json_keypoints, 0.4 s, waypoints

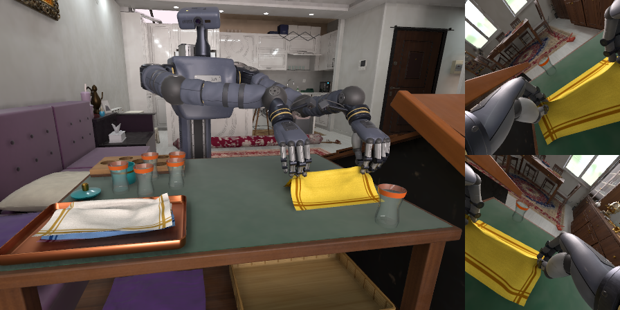R 726 36 74, 13 8 -99, 96 -25 11, 0, tips 16 46 121, 21 58 125, 4 53 123, -12 52 122, -28 55 109. L 771 212 71, 9 -8 -99, -96 25 -10, 0, tips 16 -43 123, 21 -57 126, 4 -54 124, -12 -51 121, -27 -53 109. Base. Camera 1234 -391 286, -88 40 -26, 41 91 0
{"right": {"points": [709.7, 26.3, 192.3, 716.2, 38.7, 72.7, 735.4, 33.6, 74.9], "thumb": [15.8, 45.9, 121.1], "index": [20.8, 58.3, 125.2], "middle": [4.4, 53.2, 123.4], "ring": [-12.5, 52.4, 121.6], "little": [-27.6, 54.6, 109.3]}, "left": {"points": [761.2, 221.3, 190.6, 761.8, 214.7, 70.4, 781.0, 209.6, 72.4], "thumb": [16.0, -43.5, 122.5], "index": [21.4, -56.9, 125.6], "middle": [3.9, -54.0, 123.7], "ring": [-12.2, -50.9, 121.2], "little": [-27.2, -52.8, 109.3]}, "base": [0.0, 0.0, 0.000]}

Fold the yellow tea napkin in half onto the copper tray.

{"right": {"points": [697.1, 8.1, 217.7, 711.1, 20.8, 98.8, 730.3, 16.2, 102.2], "thumb": [17.3, 56.3, 116.5], "index": [20.2, 47.1, 121.1], "middle": [4.4, 53.2, 122.5], "ring": [-12.5, 52.8, 121.7], "little": [-27.7, 54.5, 109.3]}, "left": {"points": [745.0, 206.6, 216.2, 752.9, 196.5, 96.5, 772.0, 191.9, 99.8], "thumb": [16.7, -56.6, 117.2], "index": [20.4, -44.9, 121.0], "middle": [4.2, -52.0, 122.6], "ring": [-12.2, -49.9, 121.2], "little": [-27.1, -52.8, 109.4]}}
